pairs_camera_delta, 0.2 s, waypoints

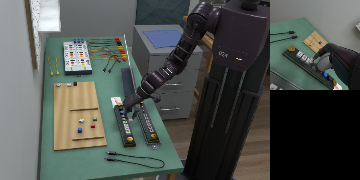R -21 119 1314, -8 84 53, -97 6 -23, 5, tips 13 27 104, 13 51 106, 5 38 52, -8 35 47, -18 35 43. Base. Camera 896, 7 -84 -54

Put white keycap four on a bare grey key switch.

position x=+80 y=-6 z=+43 rotation rx=+0.4 ry=+0.0 rz=-0.2 grip=-5 thumb thumb_x=+5 thumb_y=+31 thumb_z=-15 index index_x=+6 index_y=-30 index_z=-16 middle middle_x=+0 middle_y=+0 middle_z=+0 ring ring_x=+0 ring_y=-1 ring_z=+1 little little_x=+1 little_y=-1 little_z=+1 | base forward=+0 left=+0 turn_left=+0.0
